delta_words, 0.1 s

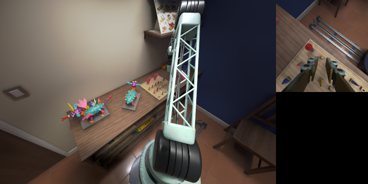R 420 714 920, 24 97 -9, -34 0 -94, 28. Camera 832, 0 70 71, 100 0 0

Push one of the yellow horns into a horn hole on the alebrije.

R left 1 away 1 tipaway 0
